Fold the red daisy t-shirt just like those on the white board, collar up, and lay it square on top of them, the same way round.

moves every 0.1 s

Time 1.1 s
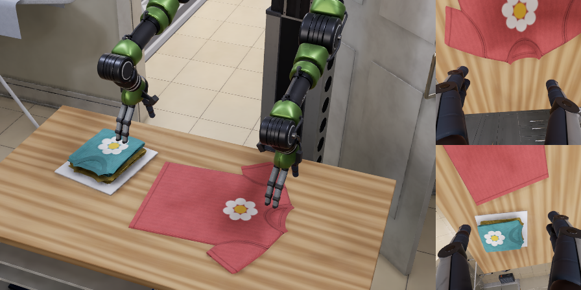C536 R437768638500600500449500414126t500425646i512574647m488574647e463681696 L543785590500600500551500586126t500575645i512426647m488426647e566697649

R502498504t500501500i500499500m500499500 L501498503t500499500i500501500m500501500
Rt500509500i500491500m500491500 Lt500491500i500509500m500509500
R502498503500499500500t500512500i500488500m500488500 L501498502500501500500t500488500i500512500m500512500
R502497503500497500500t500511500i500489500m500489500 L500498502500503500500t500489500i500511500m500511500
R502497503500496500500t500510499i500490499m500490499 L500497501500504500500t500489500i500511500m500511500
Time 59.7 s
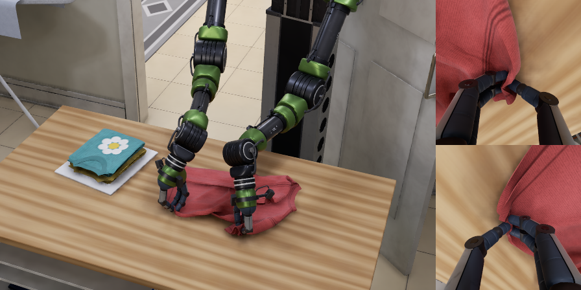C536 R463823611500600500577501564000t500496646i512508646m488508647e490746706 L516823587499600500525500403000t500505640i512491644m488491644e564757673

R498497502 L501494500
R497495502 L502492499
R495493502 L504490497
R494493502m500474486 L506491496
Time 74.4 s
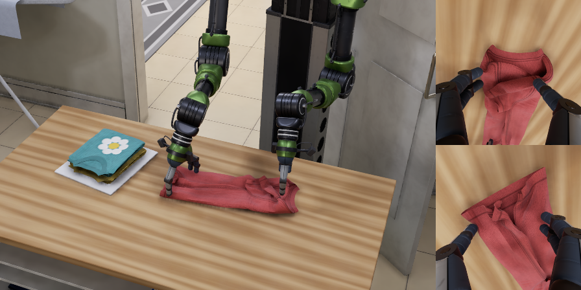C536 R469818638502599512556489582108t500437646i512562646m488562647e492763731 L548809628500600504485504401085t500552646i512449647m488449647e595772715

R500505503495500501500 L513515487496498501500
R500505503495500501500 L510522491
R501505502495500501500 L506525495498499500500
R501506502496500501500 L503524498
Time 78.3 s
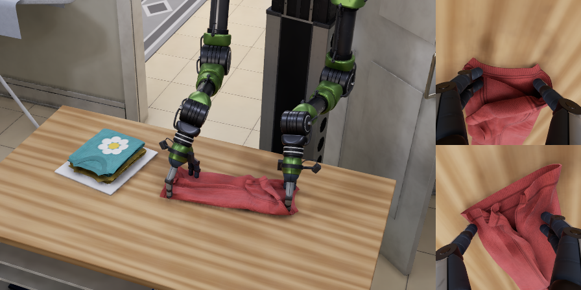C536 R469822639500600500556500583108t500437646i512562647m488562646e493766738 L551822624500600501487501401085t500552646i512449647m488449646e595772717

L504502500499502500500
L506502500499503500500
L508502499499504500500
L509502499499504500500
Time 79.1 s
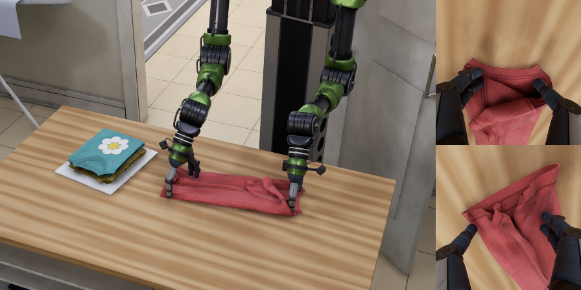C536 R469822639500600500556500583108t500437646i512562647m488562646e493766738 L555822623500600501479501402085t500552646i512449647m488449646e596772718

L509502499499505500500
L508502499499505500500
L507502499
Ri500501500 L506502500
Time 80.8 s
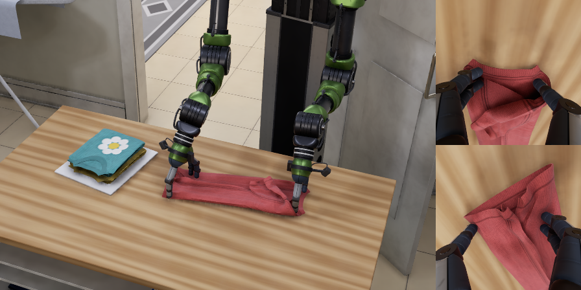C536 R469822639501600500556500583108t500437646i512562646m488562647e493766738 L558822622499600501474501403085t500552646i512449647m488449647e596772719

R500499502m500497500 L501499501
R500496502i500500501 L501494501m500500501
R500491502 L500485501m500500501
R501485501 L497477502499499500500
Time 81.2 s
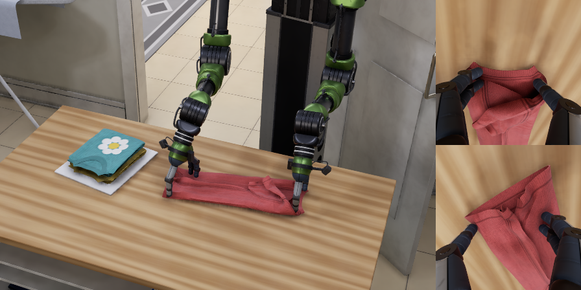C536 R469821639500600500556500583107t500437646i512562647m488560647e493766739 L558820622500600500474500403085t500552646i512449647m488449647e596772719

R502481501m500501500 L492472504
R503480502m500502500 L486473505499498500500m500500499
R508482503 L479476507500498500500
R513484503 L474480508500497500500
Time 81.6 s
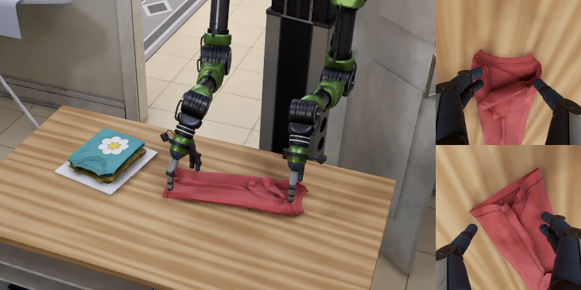C536 R470815639500600500556500583108t500437646i512562647m488562647e494766739 L553811624500600500476500403085t500552646i512449647m488450647e596772717

R518487503 L472485508502497499500
R520490502 L472491508503497499500
R521494501 L473495507506498499500
R521497500 L474497506507498499500
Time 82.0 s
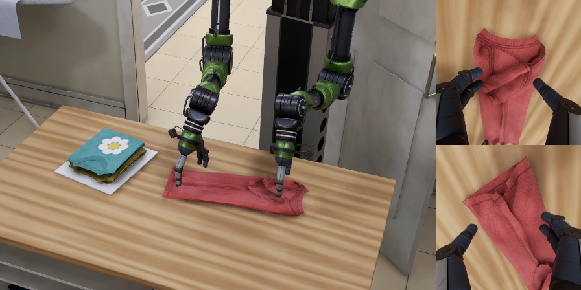C536 R477812640500600500556500583108t500437646i512562647m488562647e496767740 L544808626501600504479504402085t500552646i512449647m488449647e593772713

R521499499 L475498506508498498500
R521500499 L477498505507498498500
R517499499 L482499505506499498500
R512499499 L487499504504499499500
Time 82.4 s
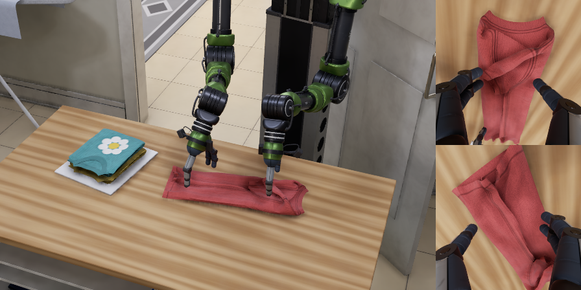C536 R483812639500600500556500583108t500437646i512562647m488562647e497767740 L537808627503599512481512402085t500552646i512449647m488449647e588771706

R507499500
hold
hold
hold
R504500502501500500500 L499501502501500500500
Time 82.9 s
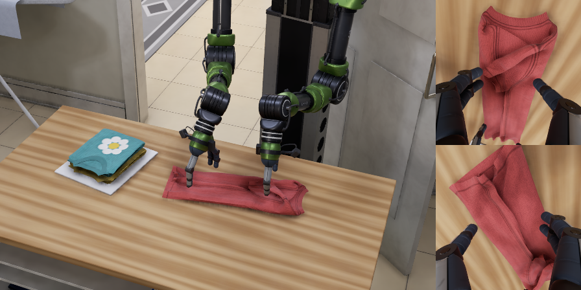C536 R484812639500600500556500583108t500437646i512562647m488562647e498767739 L536808628503599513482513403085t500552646i512449647m488449647e587771705

R508500504503501500500 L498502503502499500500
R513500505506501499500 L496504505503498499500
R516500506508502498500 L496507507504498499500
R516502506509502498500 L496510506504498499500
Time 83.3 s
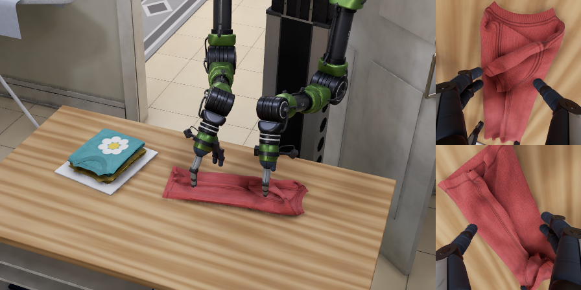C536 R488812641501600506557494582108t500437646i512562647m488562647e499766738 L534810629503599517484517403085t500552646i512449647m488449647e586771704

R513504506509502498500 L497512505504498499500
R509506504508502498500 L498514503
R505509502507501498500 L499515502
R502513502 L500514501
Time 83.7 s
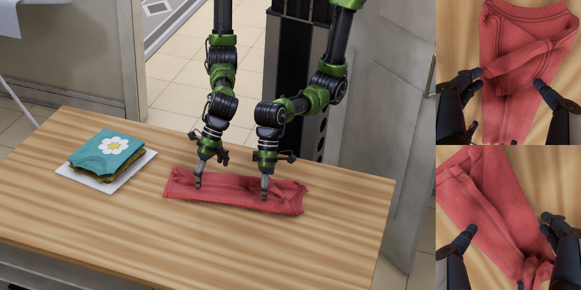C536 R491815642503599516559485580108t500437646i512562647m488562647e499765734 L534815630504598520485520403085t500552646i512449647m488449647e586771704

R501514501 L501512501
R500511500 L500508500500500500500
R499506498 L500504499
R498502495 L499501496
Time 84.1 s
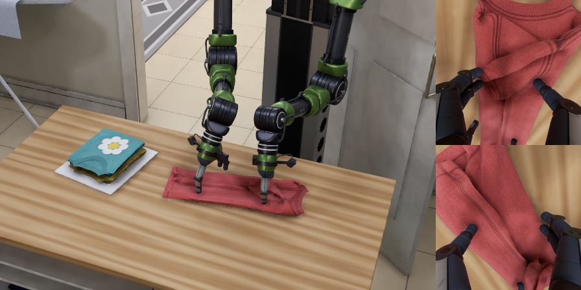C536 R491818641504599517559484579108t500437646i512562647m488562647e499764733 L534817629504598520485520403085t500552646i512449647m488449647e586771704

R498500492 L498500493
R498500490 L497500490
R497500489 L497500490
R497499489 L498500490
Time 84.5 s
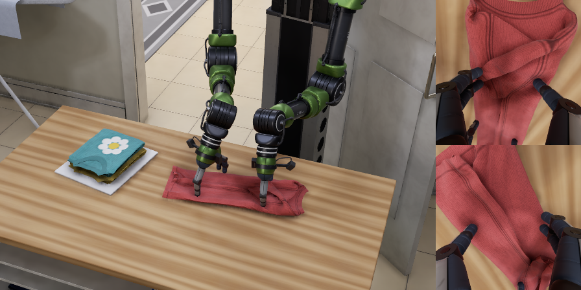C536 R490818638504599517559484579108t500437646i512562647m488562647e499763729 L533818626504598520485520403085t500552646i512449647m488449647e585771701

R497499489 L498500490
R498499489 L498499490
R498500489 L498500490
R498500492 L498500493
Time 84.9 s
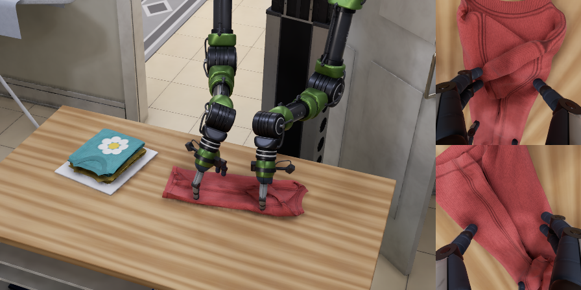C536 R490818634504598517559484579108t500437646i512562647m488562647e499761726 L532818622504598520485520403085t500552646i512449647m488449647e583770699

R498499494 L498499495
L499499498
hold
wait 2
R500500500 L499501500
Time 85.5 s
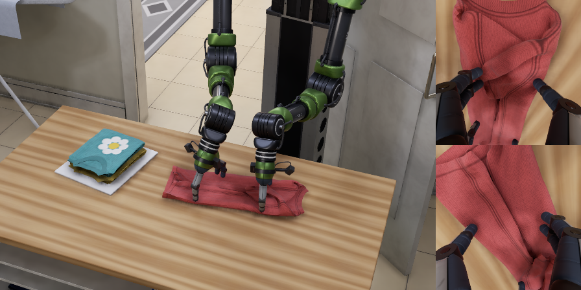C536 R489818633504599517559484580108t500437646i512562647m488562647e499760724 L532818621504598520485520403085t500552646i512449647m488449647e582770697

R499502498 L499502498
R499503496 L498503497
R498503495 L498503496
R499503495 L498503497
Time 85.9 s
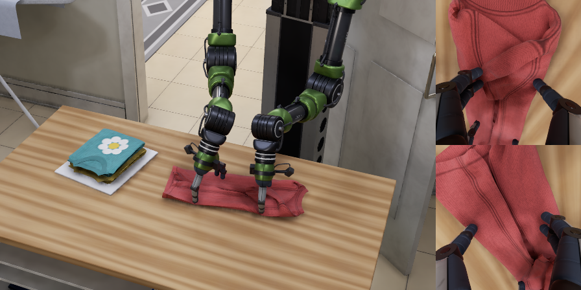C536 R489819631504599517559484580108t500437646i512562647m488562647e499759723 L532819620504598520485520403085t500552646i512449647m488449647e582769697

R499502496 L498503497
hold
hold
hold
hold
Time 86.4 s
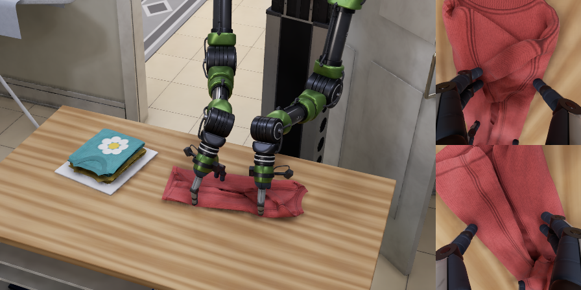C536 R489820630504599517559484580108t500437646i512562647m488562647e498758721 L531820619504598520485520403085t500552646i512449647m488449647e581769696

R500497501499501500500t500502500i500498500m500498500 L500498501t500498500i500502500m500503500
R500493501498501501500t500510500i500489500m500490500 L500495501499499500500t500489500i500510500m500511500
R500486501497502501500t500511500i500488500m500488500 L500489500498498500500t500488500i500511500m500512500
R500480502495502502500t500511500i500488500m500488500 L500483500497497500500t500488500i500511500m500512500
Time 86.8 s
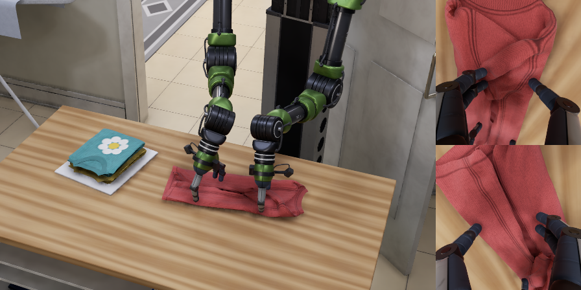C536 R489817630503599514560487579089t500446646i512552647m488552647e499759722 L531818619504598519487519403066t500542646i512458647m488459647e581769696

R500474503493503502500t500511500i500488500m500488500 L500478500495496500500t500489500i500512500m500511500
R498471504492505502500t500511500i500488500m500488500 L499475500494495500500t500493499i500505499m500505499
R491468506491507502500t500511500i500488500m500488500 L496475502494491500500t500480495i500516497m500516497
R482466510491509503500t500503500i500497500m500497500 L491476504494487500500t500499500i500501500m500501500
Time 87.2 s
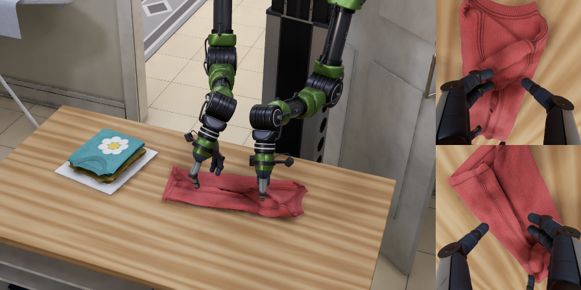C536 R487808631501600505565496576063t500459646i512539647m488539647e499761727 L530810619502599513494513401038t500526643i512470645m488472645e581769697

R470466514490510503500t500515498i500489499m500489499 L484478507495484500500t500488498i500511499m500510499
R461468519490510503500t500501500i500499500m500499500 L478480511495483500500t500507502i500497501m500496501
R453471523490510503500t500514497i500488498m500488498 L472482514495482500500m500497501
R448473526490510503500t500498500i500501500m500501500 L469484517494482500500i500496501
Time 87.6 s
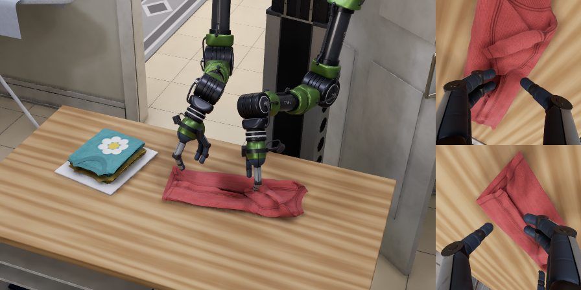C536 R474798636498600493573506568047t500468645i512532646m488532646e496765734 L523804622500600507514507401043t500530645i512470646m488470646e578769697

R446475528490510503500 L467487518494482500500
R446478529490510503500m500505501 L466490518495482500500
R449480529490511503500 L467493516496482500500
R452483529490512503500 L468496515497483500500
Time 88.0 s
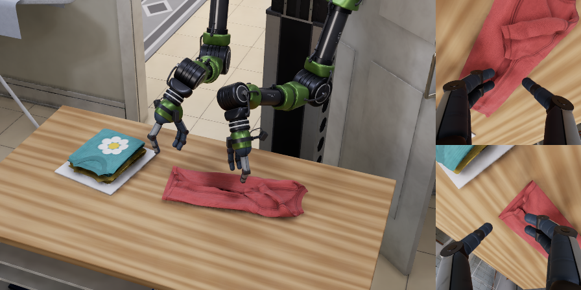C536 R456790645494598482580516557054t500464645i512535646m488535647e493768743 L512801627500600501534501406046t500532645i512469647m488469647e572767696

R456485529490513502500 L469497514498483500500
R458487529490514502500 L469498514499483500500
R460488529490515502500 L469499513500483500500
R460490530490515502500 L469499513500483500500
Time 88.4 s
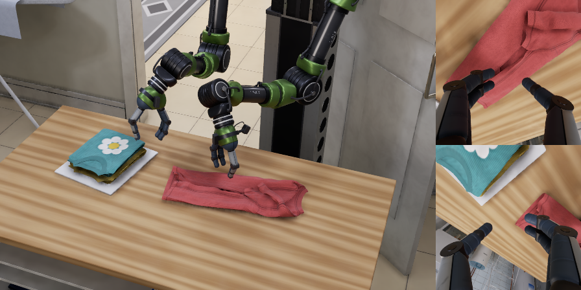C536 R441786654488595472588523541054t500464645i512535646m488535647e492770750 L501800631500600500552500415046t500532645i512469647m488469647e563764693

R460491530490515502500 L468499513500483500500
R460491531490515502500 L468499513500483500500
R461491531490515502500 L468499512500483500500
R462492531490515502500 L468499512500483500500
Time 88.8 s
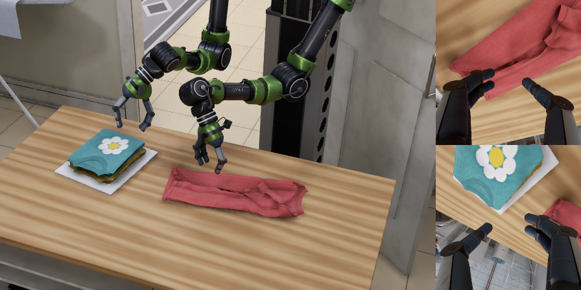C536 R427783663481591463593528523054t500464645i512535646m488535647e492771757 L490800635500600500568500426046t500532645i512469647m488469647e553759691

R463493530490515501500 L467499512500483501500
R463493530489515500500 L467500513500483501500
R463493530489516498500 L467502513500485501500
R464494530488516497500 L467505513500486500500
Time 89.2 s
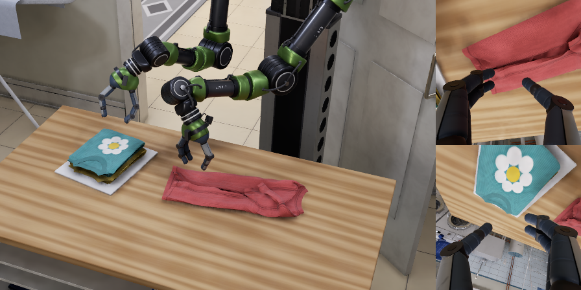C536 R414781673476586456596528502054t500464645i512535646m488535647e493771761 L478801639500600499580500440046t500532645i512469647m488469647e543752688

R467494527489515497500 L470508512500488500500
R471495524490513497500 L473511511500489500500
R477496520492511498500 L479511510500492501500
R482497516494509498500 L483510508500493501500
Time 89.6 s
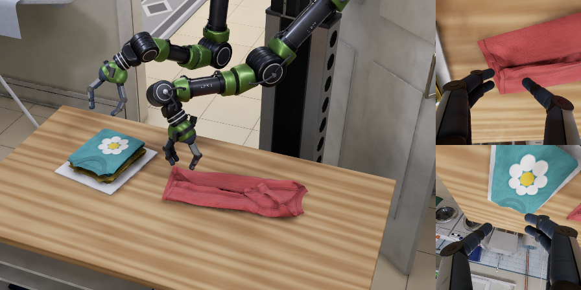C536 R404780680472582450596524485054t500464645i512535646m488535647e492771763 L469805642500600499587499451046t500532645i512469647m488469647e533744687

R488497512496506499500 L489507506
R493498508497504499500 L493504504501497500500
L497502502
hold
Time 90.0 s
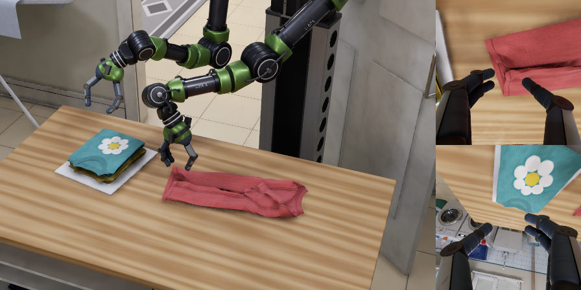C536 R401779682471581449595522480054t500464645i512535646m488535647e492771763 L466806643500600500589500454046t500532645i512469647m488469647e529740686

hold
R501499501
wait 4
R502498500 L502499500
hold
hold
R502499500
hold
hold
R502501500 L502502500
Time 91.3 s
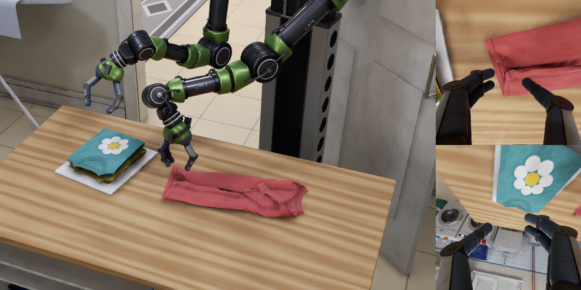C536 R401779683471581449595522480054t500464645i512535646m488535647e492771763 L466806643500600500589500454046t500532645i512469647m488469647e529740686

R502508500e499508499 L502508500e500508500
R501516500e499517499 L502516500e500517500
R501523500e499524499 L501522501e500524500
R501522500e499524499 L501522500e499523500
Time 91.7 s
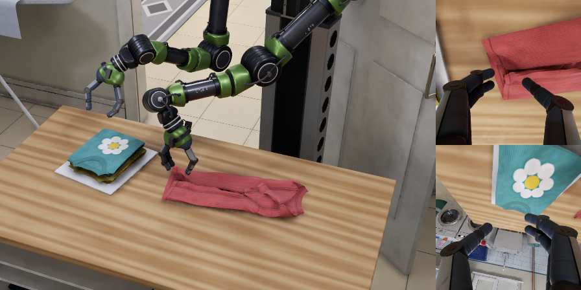C536 R401784682471581449595522480054t500464645i512535646m488535647e492776763 L466811643500600500589500454046t500532645i512469647m488469647e529744686

R501515500e499517499 L501515500e499516500
hold
hold
R502499501 L502500501
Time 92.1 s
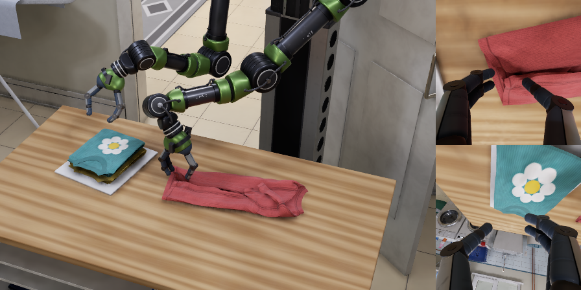C536 R401788682471581449595522480054t500464645i512535646m488535647e492780763 L466815643500600500589500454046t500532645i512469647m488469647e529749686

hold
hold
hold
L501502500
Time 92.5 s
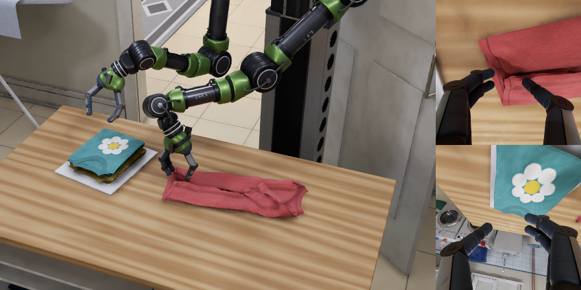C536 R401788682471581449595522480054t500464645i512535646m488535647e492780763 L466815643500600500589500454046t500532645i512469647m488469647e529748686

L501505500
L502509500
L502512500
L502514500
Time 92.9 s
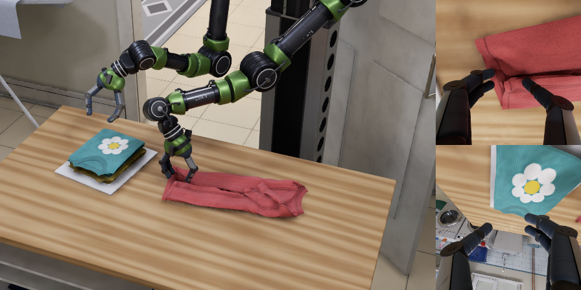C536 R401788682471581449595522480054t500464645i512535646m488535647e492780763 L466819643500600500589500454046t500532645i512469647m488469647e529748686

L501514500
L501512500
L501510500
hold
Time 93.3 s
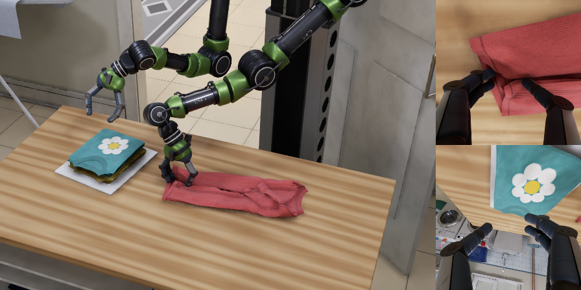C536 R401788682471581449595522480054t500464645i512535646m488535647e492780763 L466822643500600500589500454046t500532645i512469647m488469647e527746685

hold
L502503501
L502503501500500501500t500500501
hold
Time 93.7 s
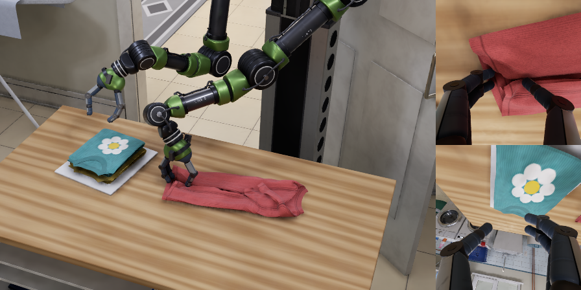C536 R402788683471581449595522480054t500464645i512535646m488535647e492780763 L466822643500600500589500454046t500532645i512469647m488469647e527745685

hold
hold
L503503500t500496500i500504500m500504500
Lt500495500i500505500m500505500
L504503500i500505500
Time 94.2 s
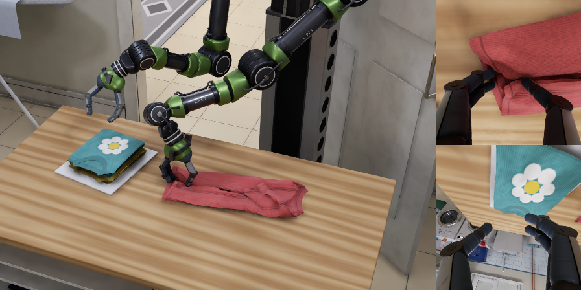C536 R402788683471581449595522480054t500464645i512535646m488535647e492780763 L466822642500600499589499454042t500531645i512471647m488471647e527746685

L504503500t500495500i500505500m500505500
L504503500t500495500i500505500m500505500
L504503500i500505500m500505500
L504503500t500496500i500505500m500505500
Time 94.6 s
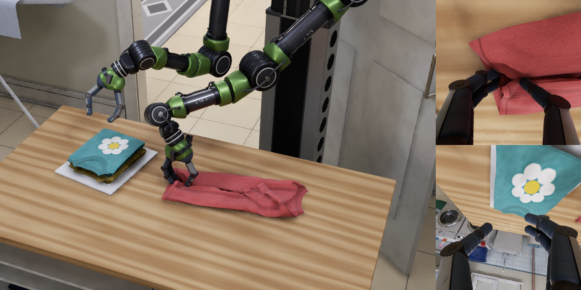C536 R402788682471581449595522480054t500464645i512535646m488535647e492780763 L467822642500600499589499454033t500527645i512477647m488477647e528747685

L504503500t500496500i500505500m500505500
L504503500t500496500i500505500m500505500
L504503500t500496500i500505500m500505500
L504503500t500496500i500505500m500505500
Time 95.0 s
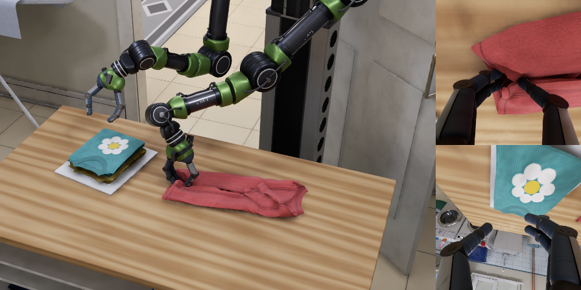C536 R402788683471581449595522480054t500464645i512535646m488535647e492780763 L468822642500600499589500454025t500524645i512482647m488482647e529748685

L504503500t500496500i500506500m500505500
L504503500t500501501i500506500m500505500
L504503500i500506500m500505500
Li500506500m500505500
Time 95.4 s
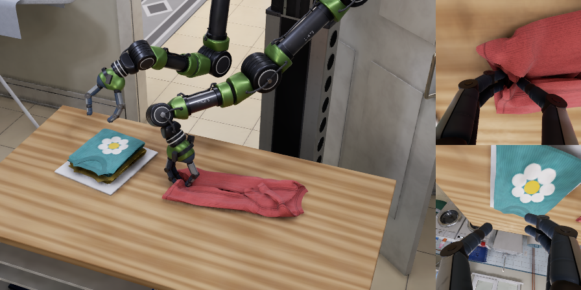C536 R401788683471581449595522480054t500464645i512535646m488535647e492780763 L468822641500600499589500454017t500522645i512488647m488488647e530749685

Li500506500m500505500
Li500506500m500506500
L503503500i500506500m500506500
Li500507499m500506499
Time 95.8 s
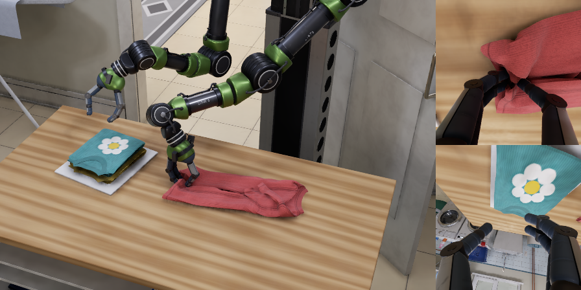C536 R401788683471581449595522480054t500464645i512535646m488535647e492780763 L468822641500600499589500454011t500522645i512494647m488493647e530749685

Lm500506499
Lt500494498i500506497m500506497
Lt500481493i500514492m500514493
Lt500470486i500522487m500522487
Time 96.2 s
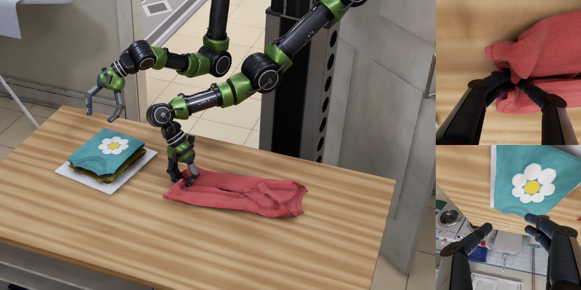C536 R402788683471581449595522480054t500464645i512535646m488535647e492780763 L469823641500600499589500454003t500519644i512500645m488499645e530749685

Lt500471485i500522487m500522487
R501499500499501500500
R501500501498503499500 L502501501
R501500501496506498500 L502500501
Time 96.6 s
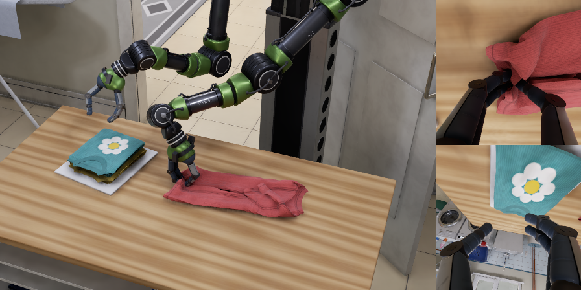C536 R401788682470580448595521478054t500464645i512535646m488535647e492780763 L469823641500600500589500454001t500518643i512501645m488499645e530749685

R501500500495509496500 L502499501
R502499500492512494500
R502499500490514492500 L502498501
R502499501489516491500 L502497501i500521486
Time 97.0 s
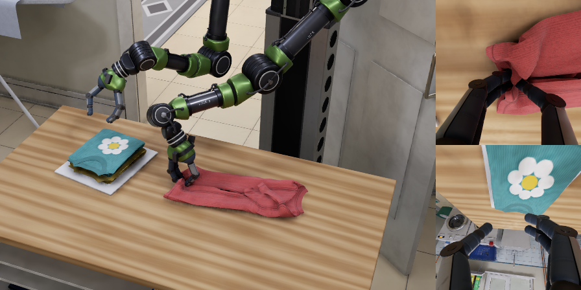C536 R402788682469578446593513466054t500464645i512535646m488535647e492780763 L469822641500600500589500454001t500518643i512501645m488499645e531749685

R501499501488517491500
R501499501488517491500 L502494500500500501500
R501499501488517491500 L503491500501500503500
R502499501487517490500 L505486499501500505500i500521487
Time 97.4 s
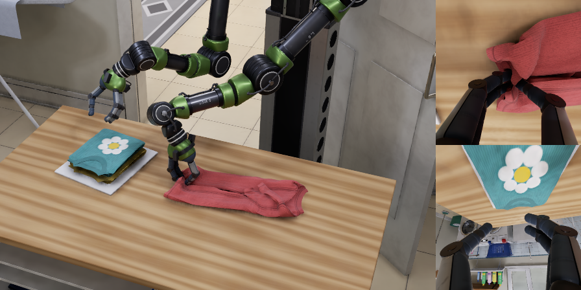C536 R401788683466574442585497447054t500464645i512535646m488535647e491780762 L469821641499600500589501454001t500518643i512501645m488499645e532751686

R502499501487516490500 L507484499501500506500
R502499501487516489500 L509481499502500508500
R501499501487515489500 L510480499502501510500
R501500500487515489500 L512479498503501513500
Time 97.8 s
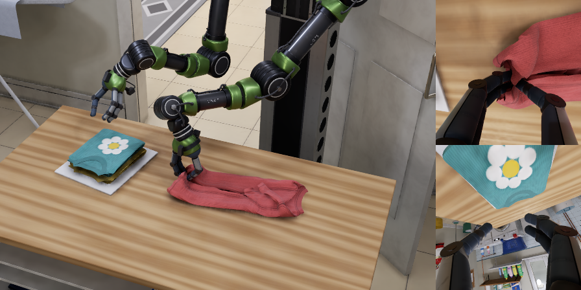C536 R402788683464569437572478434054t500464645i512535646m488535647e491780762 L471815641490599502588510454001t500518643i512501645m488499645e538757687

R501500500487515489500 L514479497502501517500
R502500501487515488500 L517479497502501519500
R502500501487515488500 L519480497501501520500
R502499501487514488500 L520480497501501520500
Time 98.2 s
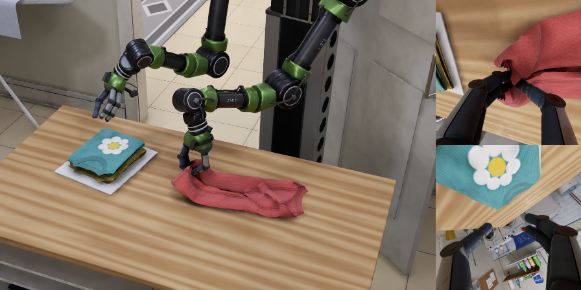C536 R401788683462565434556459428054t500464645i512535646m488535647e490780761 L475808640470595504584528453001t500518643i512501645m488499645e551766689

R501499501487514488500 L521481497501501519500
R501499501488512489500 L521482497501501518500
R501500501489510491500 L521483496501501516500
R501500500492507493500 L519486497501501513500
